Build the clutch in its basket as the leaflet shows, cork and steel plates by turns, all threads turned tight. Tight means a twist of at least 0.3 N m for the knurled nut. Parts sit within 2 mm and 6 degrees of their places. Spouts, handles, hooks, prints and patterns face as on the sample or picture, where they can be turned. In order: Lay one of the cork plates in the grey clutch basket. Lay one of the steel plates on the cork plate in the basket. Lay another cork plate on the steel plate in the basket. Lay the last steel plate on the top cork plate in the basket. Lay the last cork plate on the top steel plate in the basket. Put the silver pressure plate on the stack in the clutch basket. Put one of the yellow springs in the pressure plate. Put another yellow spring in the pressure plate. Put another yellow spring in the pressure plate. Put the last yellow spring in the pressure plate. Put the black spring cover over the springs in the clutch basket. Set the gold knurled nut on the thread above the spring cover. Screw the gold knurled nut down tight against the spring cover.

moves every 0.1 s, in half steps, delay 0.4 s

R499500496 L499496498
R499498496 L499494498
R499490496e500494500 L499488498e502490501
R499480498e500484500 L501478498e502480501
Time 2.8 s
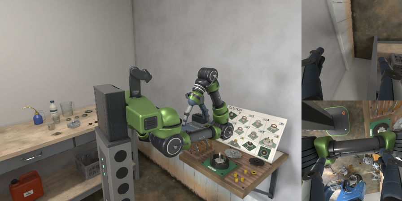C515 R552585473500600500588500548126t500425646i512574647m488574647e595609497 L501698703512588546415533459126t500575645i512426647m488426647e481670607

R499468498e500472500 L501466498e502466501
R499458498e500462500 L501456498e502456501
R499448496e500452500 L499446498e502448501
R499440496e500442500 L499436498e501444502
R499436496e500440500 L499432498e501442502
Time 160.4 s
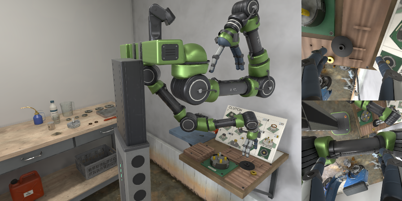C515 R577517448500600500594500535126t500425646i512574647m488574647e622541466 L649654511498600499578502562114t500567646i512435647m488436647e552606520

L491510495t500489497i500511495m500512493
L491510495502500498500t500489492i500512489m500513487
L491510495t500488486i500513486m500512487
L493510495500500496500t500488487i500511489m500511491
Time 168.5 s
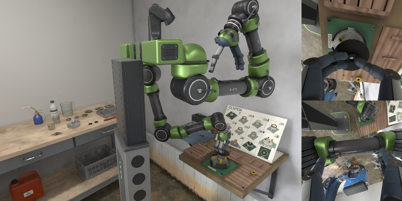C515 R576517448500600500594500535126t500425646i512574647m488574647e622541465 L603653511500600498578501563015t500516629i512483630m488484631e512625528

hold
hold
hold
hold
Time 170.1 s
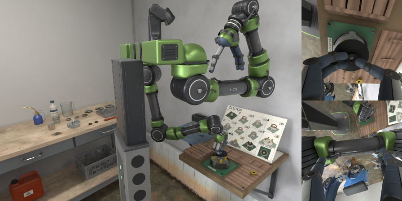C515 R577517448500600500594500535126t500425646i512574647m488574647e622541466 L601655511506600506578492562015t500516629i512483631m488484631e508626528

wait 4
L498498500
hold
hold
L498504500
L498510500
L498516500502500500500
L498518500502500502500
L498518500
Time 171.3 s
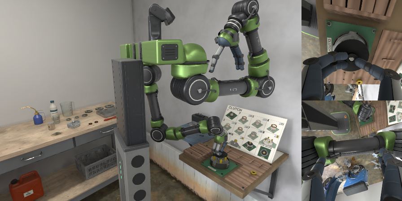C515 R577517448500600500594500535126t500425646i512574647m488574647e622541466 L602656511506600506578492563015t500516629i512483631m488484631e508626528

L498516500
L498512500
Lt500495497i500503499m500504498
Lt500498499i500501500m500502499
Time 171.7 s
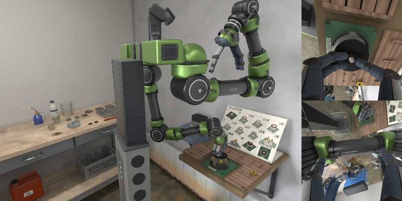C515 R577517448500600500594500535126t500425646i512574647m488574647e622541466 L602659511505600506578492562015t500516629i512483631m488484631e508626528

Lt500501500i500499500m500499500
Lt500502500i500498500m500497500
Lt500504500i500496500m500496500
Lt500505500i500495500m500495500
Lt500511501i500492500m500492500
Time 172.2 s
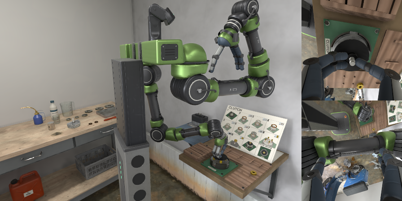C515 R577517448500600500594500535126t500425646i512574647m488574647e622541466 L602660511505600506578492562015t500516629i512483631m488484631e508626528

Lt500508501i500494500
Lt500505500
hold
hold
hold
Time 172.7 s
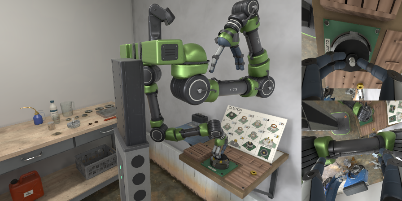C515 R577517448500600500594500535126t500425646i512574647m488574647e622541466 L602661511505600506578492562027t500522629i512478631m488478631e507626528

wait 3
L498490500
L498482500
L498468500
L496458500
L496458502
L498466500
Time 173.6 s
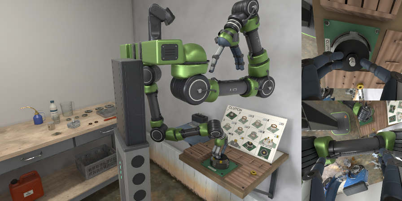C515 R577517448500600500594500535126t500425646i512574647m488574647e622541466 L602660511505600506578492562036t500527629i512474631m488474631e508626528

L498480502
hold
hold
L498498500
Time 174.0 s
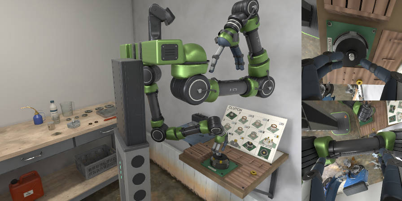C515 R577517448500600500594500535126t500425646i512574647m488574647e622541466 L601654511505600506578492562036t500527629i512474631m488474631e509626528

hold
hold
hold
hold
hold
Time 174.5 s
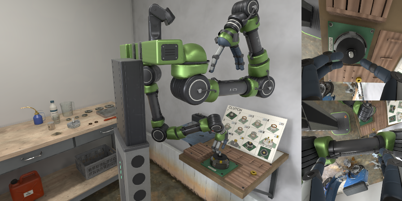C515 R577517448500600500594500535126t500425646i512574647m488574647e622541466 L602652511505600506578492562036t500527629i512474631m488474631e510626528

Lt500502503i500498502m500498502
Lt500513511i500488510m500488510
Lt500530517i500471516m500471516
Lt500540513i500464513m500464513
Lt500533505i500470506m500470506
hold
Lt500508499i500490499m500490499
Lt500503499
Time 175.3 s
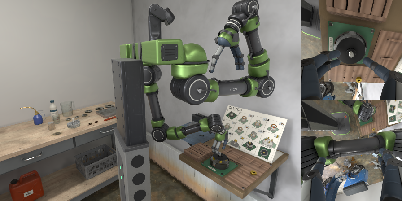C515 R577517448500600500594500535126t500425646i512574647m488574647e622541466 L602652511505600506578492562064t500541641i512460642m488460642e510626528

hold
L500492500t500492500i500509500m500508500
L502482496t500488500i500512500m500512500
L513476490t500489499i500510499m500510499
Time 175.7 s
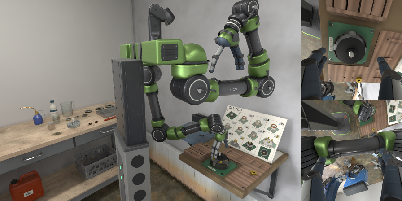C515 R577517448500600500594500535126t500425646i512574647m488574647e622541466 L602652511505600506578492562126t500575646i512428647m488428647e510626528

L528480481500500502500t500490499i500510499m500510499
L541490475498502502500t500489500i500511500m500511500
L548496470t500488500i500512500m500512500
L548498470498504502500t500488500i500512500m500512500
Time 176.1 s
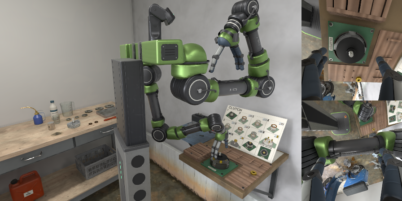C515 R577517448500600500594500535126t500425646i512574647m488574647e622541466 L602651510505600506578492562116t500568646i512435647m488434647e510626527

L548498468498504502500t500488500i500512500m500511500
L548498468496504502500t500488500i500512500m500512500
L548498468496504502500t500488500i500512500m500512500
L548498470t500488500i500512500m500512500
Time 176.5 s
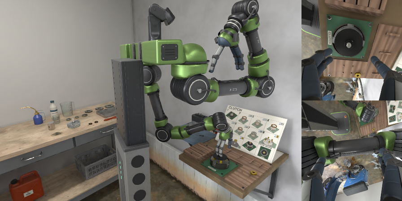C515 R577517448500600500594500535126t500425646i512574647m488574647e622541466 L609649506504600505578494562086t500552645i512450647m488449647e519623523

L548498470498502502500t500488500i500512500m500512500
L550498470498502502500t500498500i500501500m500501500
L550498470496504502500t500495499i500504499m500504499
L548498470496504502500t500496500i500504500m500504500
